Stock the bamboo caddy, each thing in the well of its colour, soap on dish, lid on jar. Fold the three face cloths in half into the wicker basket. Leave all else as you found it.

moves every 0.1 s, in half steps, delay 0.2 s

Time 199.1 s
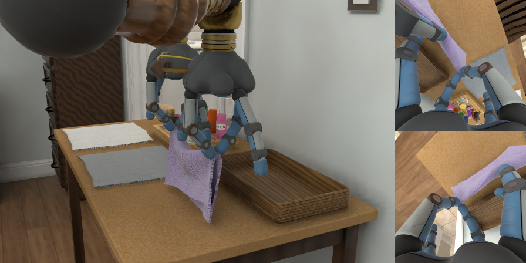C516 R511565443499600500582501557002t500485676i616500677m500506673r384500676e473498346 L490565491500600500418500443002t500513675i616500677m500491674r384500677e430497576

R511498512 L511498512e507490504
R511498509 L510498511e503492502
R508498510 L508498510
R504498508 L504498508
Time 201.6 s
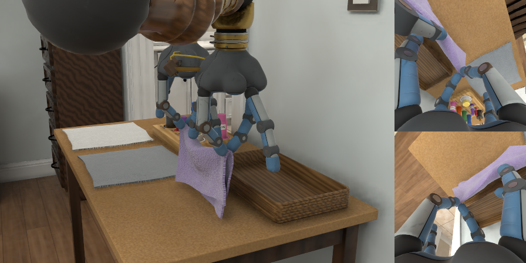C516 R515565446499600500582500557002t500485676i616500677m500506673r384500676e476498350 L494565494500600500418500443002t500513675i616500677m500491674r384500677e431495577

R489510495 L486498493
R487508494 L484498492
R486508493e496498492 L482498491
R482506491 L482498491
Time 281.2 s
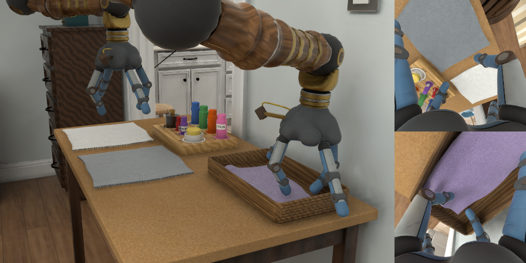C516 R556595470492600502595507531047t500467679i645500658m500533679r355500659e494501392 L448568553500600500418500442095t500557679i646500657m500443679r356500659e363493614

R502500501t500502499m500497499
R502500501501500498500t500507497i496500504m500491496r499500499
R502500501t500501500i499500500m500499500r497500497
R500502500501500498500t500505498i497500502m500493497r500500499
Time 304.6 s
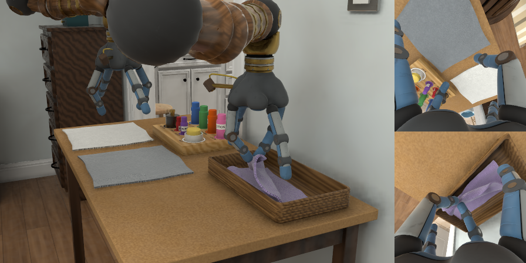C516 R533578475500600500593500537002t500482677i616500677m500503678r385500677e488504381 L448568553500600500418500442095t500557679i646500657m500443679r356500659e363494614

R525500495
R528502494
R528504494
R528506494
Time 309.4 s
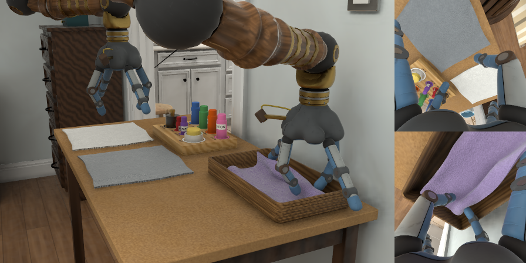C516 R560594471500600500593500537037t500472679i646500657m500528679r354500657e494501392 L448569553500600500418500442095t500557679i646500657m500443679r356500659e363494614

hold
hold
hold
hold
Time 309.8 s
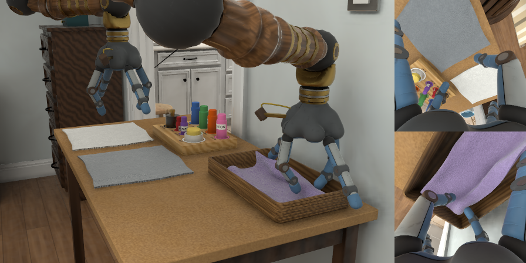C516 R560593471500600500593500537037t500472679i646500657m500528679r354500657e495501392 L448568553500600500418500442095t500557679i646500657m500443679r356500659e363494614

hold
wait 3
R498494499
R497488498e507490500
R497478498
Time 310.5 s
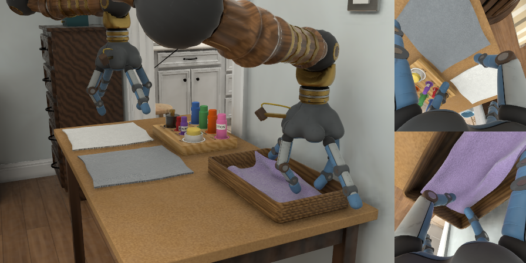C516 R560593471500600500593500537037t500472679i646500657m500528679r354500657e495501392 L448568553500600500418500442095t500557679i646500657m500443679r356500659e363494614

R494468498
R488458504500498500500
R483454511
R479458517
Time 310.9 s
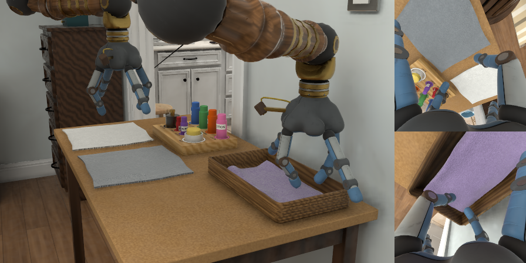C516 R560588471500600500593500537037t500472679i646500657m500528679r354500657e495499389 L448569553500600500418500442095t500557679i646500657m500443679r356500659e363494614

R475462524500498500500
R471466529e511488512
R469468532
R468472534499498502500
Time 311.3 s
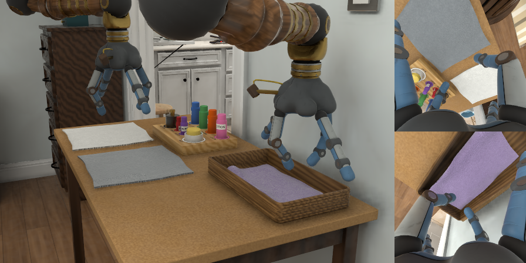C516 R555579475501600500592499539037t500472679i646500657m500528679r354500657e496497389 L448568553500600500418500442095t500557679i646500657m500443679r356500659e363494614

R467478536
R468484539500498500500
R465488539500498500500
R463492538e506500528
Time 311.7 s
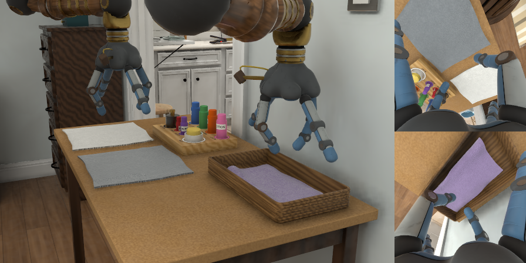C516 R548574483500600500592500540037t500472679i646500657m500528679r354500657e497497392 L448569553500600500418500442095t500557679i646500657m500443679r356500659e363494614

R466494537500498500500e505498525
R470496531e504500524
R475496524502498501500
R483498515
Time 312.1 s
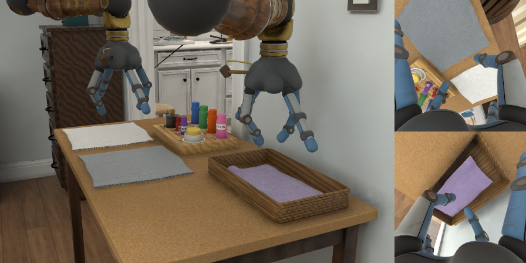C516 R541572492501600500591499541037t500472679i646500657m500528679r354500657e498497397 L448569554500600500418500442095t500557679i646500657m500443679r356500659e363494614

R490498508
hold
hold
hold
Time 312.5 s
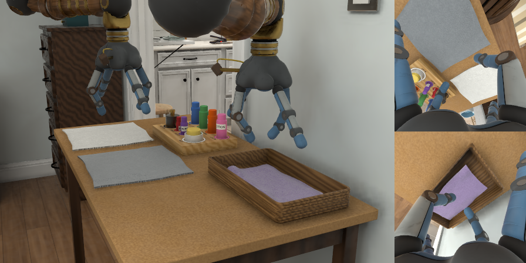C516 R538572495500600500591500542037t500472679i646500657m500528679r354500657e498498398 L448569554500600500418500442095t500557679i646500657m500443679r356500659e363494614

R498498499
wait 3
R497500498t500495499m500505500
R495500497t500490499m500511500
R492498495t500485500m500516500
R486498493500498500500t500483500m500519500
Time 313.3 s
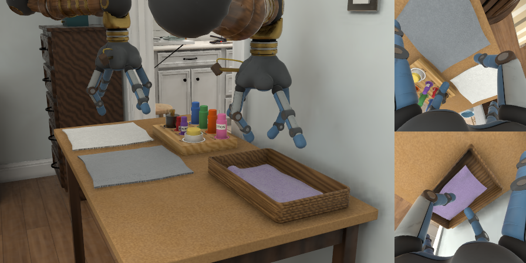C516 R538572495500600500591500542044t500468679i646500657m500531679r354500657e498498398 L448569554500600500418500442095t500557679i646500657m500443679r356500659e363494614

R479500491t500482500m500519500
R476500489t500486500m500515500
R471500486500498500500
R466500483
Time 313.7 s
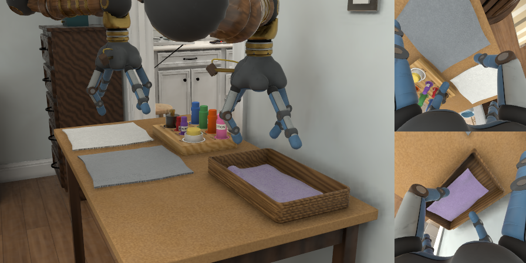C516 R534572494500600500591500542086t500447679i646500657m500552679r354500657e496500396 L448569554500600500418500442095t500557679i646500657m500443679r356500659e363494614

R463500480500498500500e492506480
R457502481499496502500
R454502479499496502500
R449502479500496500500
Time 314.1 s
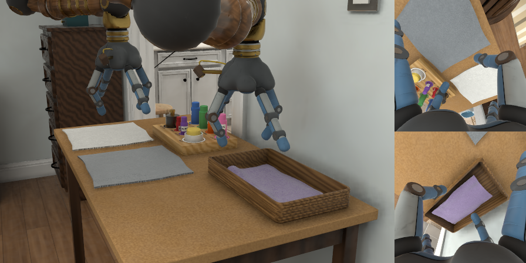C516 R526573490501600500590499544094t500444679i646500657m500557679r354500657e493502390 L448568554500600500418500442095t500557679i646500657m500443679r356500659e363494614

R450500477500496500500
R449502476 L498500499
R449502476499498502500e485510478 L498504499
R449502476499496502500e488506478 L498506499
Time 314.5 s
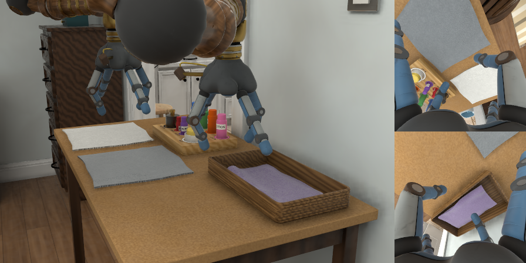C516 R515573485501600500588499547094t500443679i646500657m500557679r354500657e488506384 L448569554500600500418500442095t500557679i646500657m500443679r356500659e363494614

R449502476499496502500 L499510497
R448502478499496502500 L499512497
R448500478499496502500 L498514499
R448502478500496500500 L498516499500502500500
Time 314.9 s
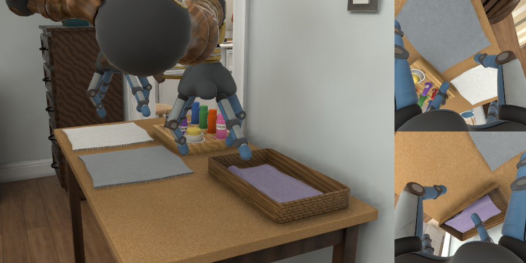C516 R504574481500600500587500549094t500443679i646500657m500557679r354500657e484508378 L448571553500600500418500443095t500557679i646500657m500443679r356500659e363495613

R447504479500496500500 L498518499
R447506482499496502500e487504487 L498520499
R449510490e492504495 L498520499
R448514499499496502500 L498520499
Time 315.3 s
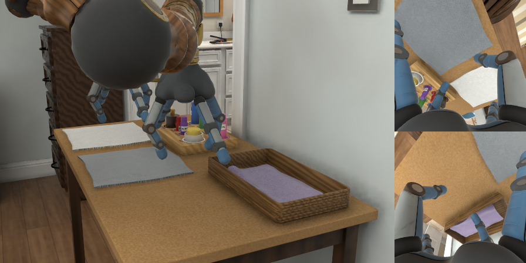C516 R492575476501600500585499552094t500443679i646500657m500557679r354500657e479511373 L448575553500600500418500443095t500557679i646500657m500443679r356500659e362496612

R450518510 L498520499500502500500
R454520520500498500500 L499518497
R455522525 L499518497
R460520531 L498520499
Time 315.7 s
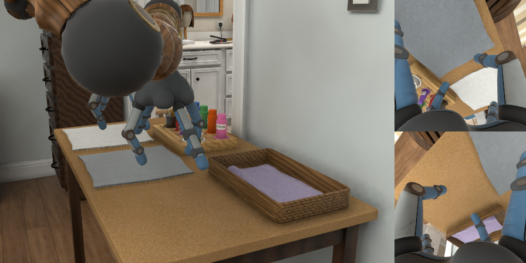C516 R481579478500600500584500554094t500443679i646500657m500557679r354500657e476514374 L448580553500600500417500444095t500557679i646500657m500443679r356500659e362497611

R466518537 L498520499501502498500
R471518541 L498520499
R474516543 L498520499
R478514548 L498520499
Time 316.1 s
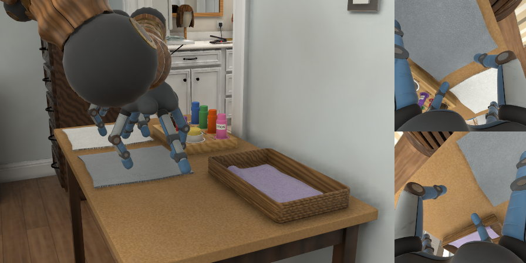C516 R474583487500600500584500554094t500443679i646500657m500557679r354500657e475518383 L448585553500600500417500445095t500557679i646500657m500443679r356500659e362499610

R481512547 L499518497
R482514546 L499518497500502500500
R483514541e502506544 L499518497
R485516538 L499520497
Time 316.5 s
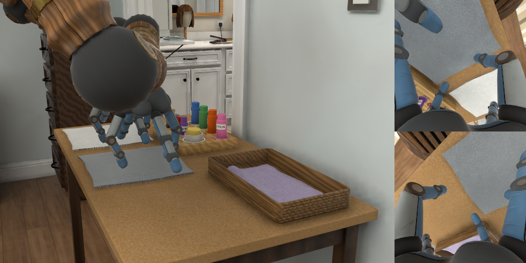C516 R470587497500600499584500554094t500443679i646500657m500557679r354500657e474522394 L448589553500600500416500445095t500557679i646500657m500443679r356500659e362500609

R489520531 L498518496
R494524524 L498516496
R497524512 L499514497e504500501
R499524504 L499512497500502500500
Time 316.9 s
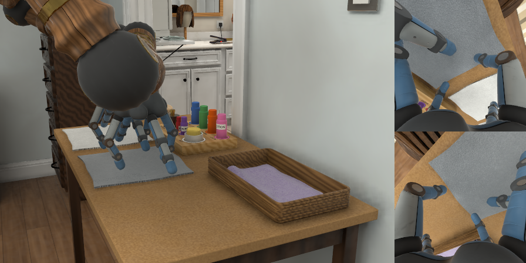C516 R467592505500600499584500554094t500443679i646500657m500557679r354500657e473523401 L448594553500600500416500446095t500557679i646500657m500443679r356500659e362502608

R500518500 L498510499
R501514498 L499508497
R500508500
L498500499
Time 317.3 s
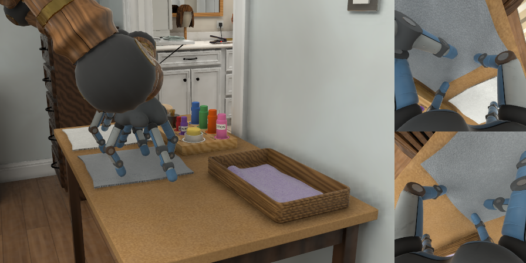C516 R468596506500600500584500554094t500443679i646500657m500557679r354500657e472524402 L448596553500600500416500446095t500557679i646500657m500443679r356500659e363502608

R499500497 L498500499
hold
hold
hold
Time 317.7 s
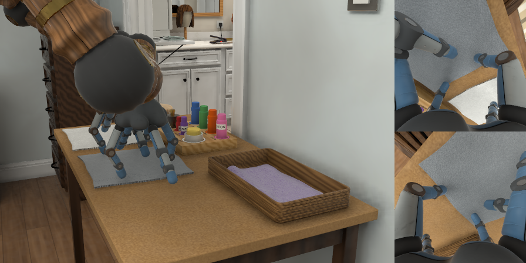C516 R468597506500600500584500554094t500443679i646500657m500557679r354500657e472524402 L448597553500600500416500446095t500557679i646500657m500443679r356500659e363502608

hold
hold
L499498497
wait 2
R499500497 L499500497
R498504499 L499506497
R498508499 L499512497
R499506497 L499512497
R499502497 L499510497
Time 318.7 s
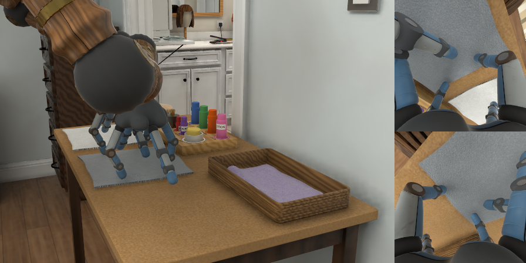C516 R468598506500600500584500554094t500443679i646500657m500557679r354500657e472525402 L448598553500600500416500446095t500557679i646500657m500443679r356500659e363503607

R499502497 L499510497
R499504497
hold
L497506498
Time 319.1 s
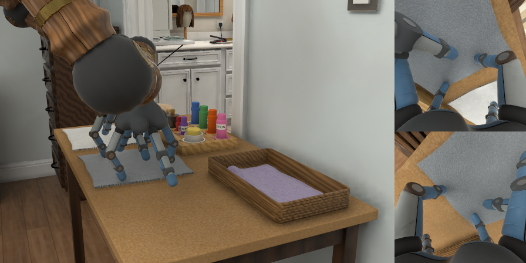C516 R468599506500600500584500554094t500443679i646500657m500557679r354500657e471525402 L448599553500600500416500446095t500557679i646500657m500443678r356500659e363503607

R498500499 L497504498
R498502499 Lt500501500m500500502
hold
R499500497
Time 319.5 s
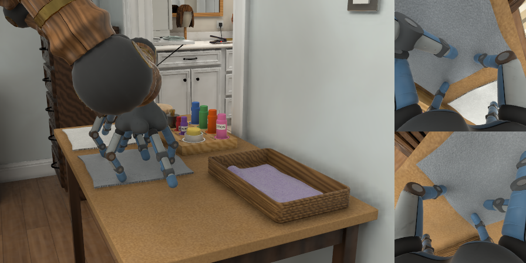C516 R468599506500600500584500554094t500443679i646500657m500556679r354500657e471525402 L448599553500600500416500446095t500557679i646500657m500443678r356500659e363503607

R499502497 Lm500499501
hold
hold
R499504497
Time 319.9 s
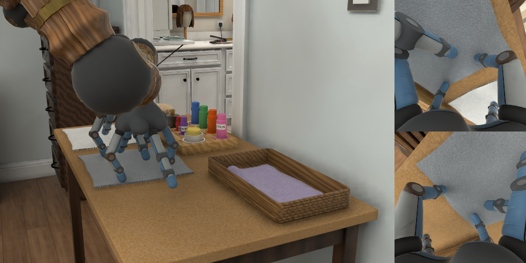C516 R468599506500600500584500554094t500443679i646500657m500557679r354500657e471525402 L448599553500600501416501446095t500557679i646500657m500443679r356500659e363503607

Rt500503500m500498500 Lt500498500m500503500r498500498
Rt500505500m500496500 Lt500495500m500505500
L499504497
Rt500505500 Lt500495500m500501500
Rt500500499m500495500 Lt500496499i499500501m500506499r498500498
Lt500491498i495500504m500514497r501500500
Rt500504499m500496499r501500500 Lt500485496i493500506m500523494r505500504
Rt500511498i497500503m500489497r503500503 Lt500485496i492500506m500523494r507500506
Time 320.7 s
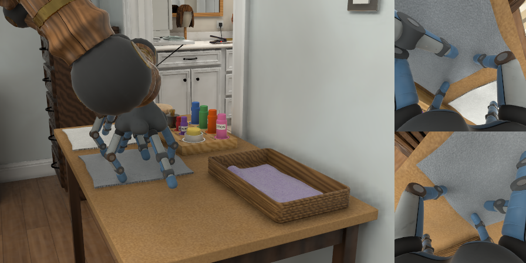C516 R468599506500600500584500554093t500444679i646500657m500556679r354500657e471525402 L448599553500600500416500446092t500555679i646500658m500444679r357500660e363503607

Rt500516497i493500506m500481495r507500506 Lt500487496i492500506m500519494r506500505
Rt500516496i492500507m500479495r508500506 Lt500490498i492500506m500512497r505500503
Rt500513497i492500506m500483496r509500507 Lt500491499i492500505m500508499r505500503
Rt500511497i492500506m500488497r508500506 Lt500493499i492500505m500506499r503500502
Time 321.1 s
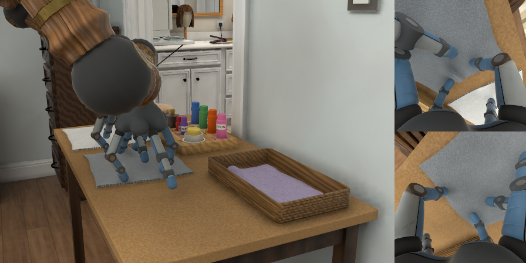C516 R468600506500600500584500554071t500454677i642500661m500544676r358500661e471525402 L448600553500600500416500446052t500539675i636500665m500467673r366500668e363503607

R498500499t500509498i492500506m500491498r504500503 Lt500493499i492500505m500506499
Rt500508499i492500505m500493499r502500501 Lt500494499i492500505m500506499
Rt500491505i512500490m500511506r484500487 Li491500505m500506499
Rt500494506m500508507 Lt500496499i491500504m500505499r497500498
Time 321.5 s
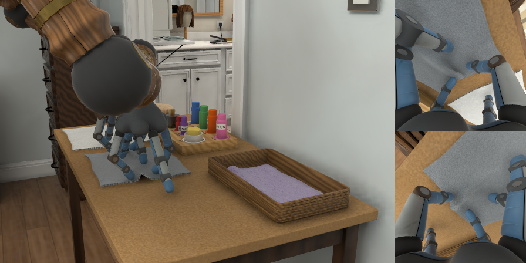C516 R468600506500600500584500554042t500468674i633500668m500529672r371500671e471525402 L448600553500600500416500446036t500530674i627500671m500475672r374500673e363503607

Rt500496504m500506505 Lt500496500i493500503m500505499
Rt500501502m500501503 Lt500496500i495500502
Rt500504501m500499502 Lt500496500m500504500
R499500497m500498501 Lt500496500m500504500
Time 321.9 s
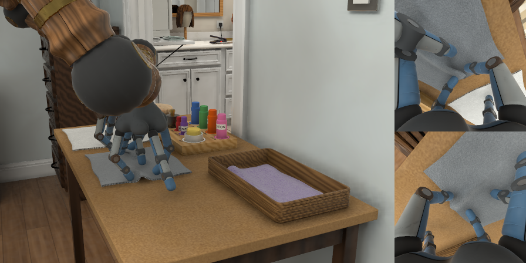C516 R468600506500600500584500554049t500465678i645500658m500533677r360500662e471525402 L448600553500600500416500446025t500525673i618500676m500481671r373500673e363503607

R499500497t500505500m500497501 Lm500504499
Rt500506499m500496500 Lt500496500m500505499
Rt500506499m500495500 Lt500496499m500505499
Rt500506500m500494500 Lt500496499m500505499
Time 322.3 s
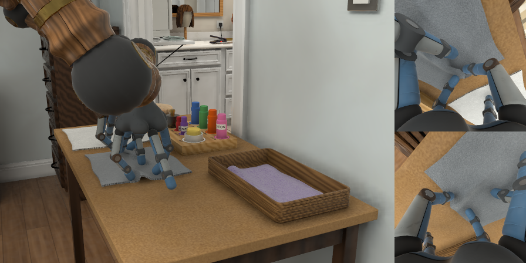C516 R468599506500600500584500554046t500468679i646500658m500533679r359500662e471525402 L448600553500600500416500446017t500521673i617500676m500484671r373500673e363503607

Rt500505500m500499500 Lt500496499m500505499
Rt500505500
Rt500506499 Lt500496499m500505498
Rt500506499 Lt500496499m500506498
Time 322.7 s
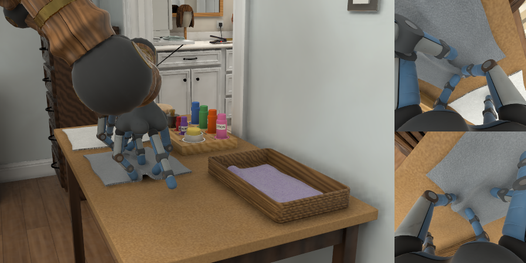C516 R468599506501600500584499554038t500474679i646500658m500531680r359500662e471525402 L448600553500600500416500446010t500517673i617500676m500488671r373500673e363503607

Rt500506499
Rt500505500 Lt500496499m500505498
Rt500505500 Lt500496499m500505498
Rt500505500
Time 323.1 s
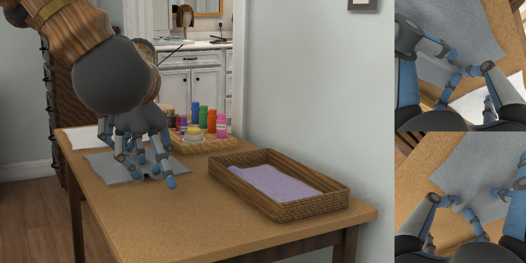C516 R468599506501600500584499554033t500480679i646500658m500532679r359500662e471525402 L448600553500600500416500446005t500515673i617500676m501490671r373500673e363503607

Rt500506500 Lt500496499m499505498
Rt500506500 Lt500495498m499506497
Rt500506499
Rt500507499 Lt500495498m499507497
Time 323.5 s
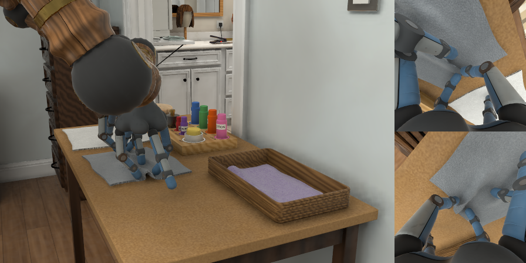C516 R468599506500600500584499554028t500485680i646500658m500532679r359500662e471525402 L448600553500600500416500446003t500514674i617500676m501491672r373500673e363503607

Rt500507499
Rt500506499 Lt500495497
Rt500507500 Lt500494497m499508496
Rt500507500m500497499
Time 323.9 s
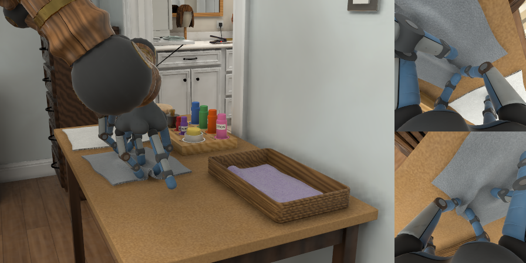C516 R468599506500600500584499554021t500491680i646500658m500532679r359500662e471525402 L448600553500600500416500446002t500513675i617500676m501491672r373500673e363503607

Rt500507495i497500503m500488495r497500498
Rt500512491i492500506m500480491r501500501 Lt500493496
Rt500513489m500478489r506500505 Lm499508495
Rt500510493i492500506m500483492r508500506
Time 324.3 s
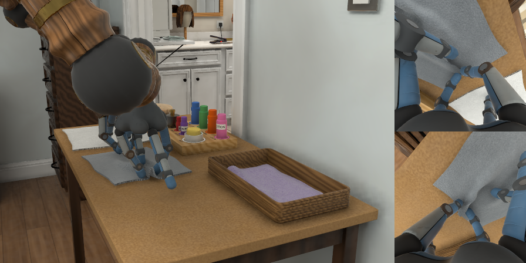C516 R468599506500600500584500554009t500499678i645500658m500527677r357500661e471525402 L448600553500600500416500446002t500513675i616500676m501492673r373500673e363503607

Ri492500506m500485493r509500507
Rt500509494i492500505r507500505
Ri492500505r508500505
R498498499i492500505r504500503 L499498497
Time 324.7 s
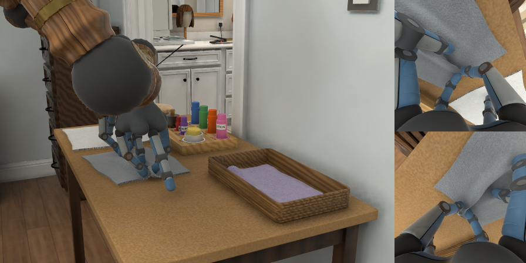C516 R468600506500600500584500554003t500500676i634500666m500523676r366500667e471525402 L448600553500600500416500446002t500513675i616500676m501492673r373500673e363503607

R498494499i492500505r504500503 L499494497
R499492497i492500505r504500502 L498492499
R499490497i491500504r501500500 L498490499
R499490497i492500504 L499488497
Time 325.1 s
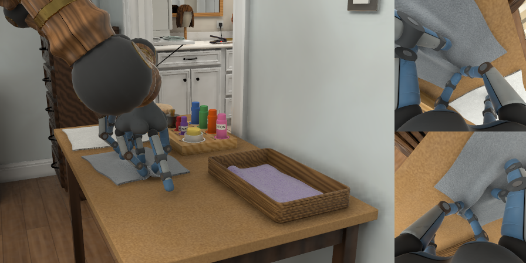C516 R468599506500600500584500554003t500500676i625500672m500523676r371500671e471525402 L448599553500600500416500446002t500513675i616500677m501492673r373500673e363503607

R499490497r503500501 L499488497
R499490497r506500503 L499490497
R499490497r507500504 L499490497
R499492497r506500503 L498488499
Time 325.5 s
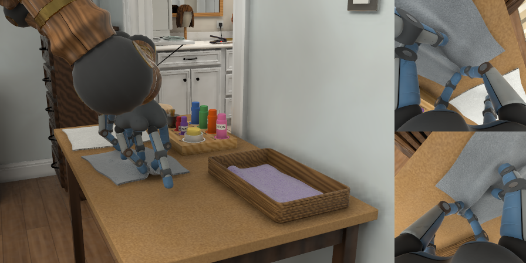C516 R468597506500600500584500554003t500500676i617500677m500522676r375500672e471525402 L448597553500600500416500446002t500513675i616500677m501492673r373500673e363502608

R499492497r505500502 L498490499
Rr503500501
R499496497r503500501 L499496497
hold
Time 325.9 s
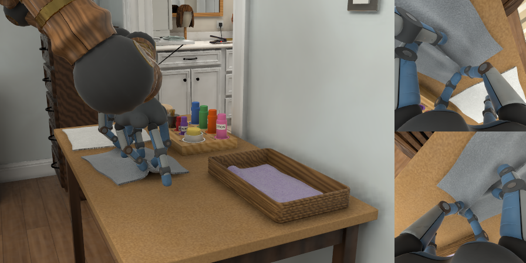C516 R468595506500600500584500554003t500500676i616500677m500522676r382500676e472524402 L448595553500600500416500446002t500513675i616500677m501492673r373500673e363502608

hold
hold
R498500499
R498502499
R499504497
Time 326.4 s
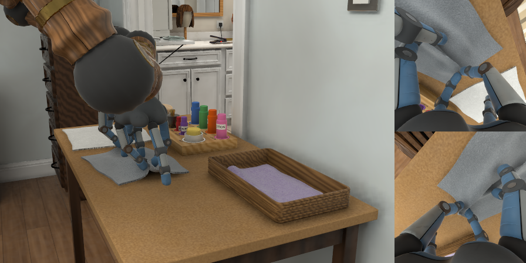C516 R468595506500600500584500554003t500500676i616500677m500522676r384500677e472524402 L448595553500600500416500446002t500513675i616500677m501492673r373500673e363502608

R499508497
R499508497
R499508497
R499508497
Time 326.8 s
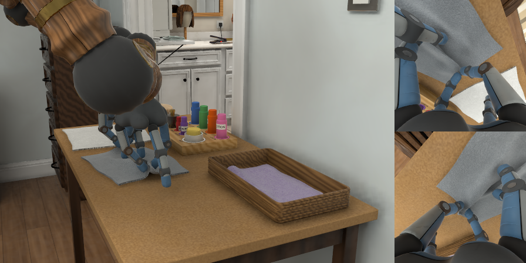C516 R468597506500600500584500554003t500500676i616500677m500522676r384500677e471525402 L448595553500600500416500446002t500513675i616500677m501492673r373500673e363502608

R498508499
R498508499
R499508497
hold
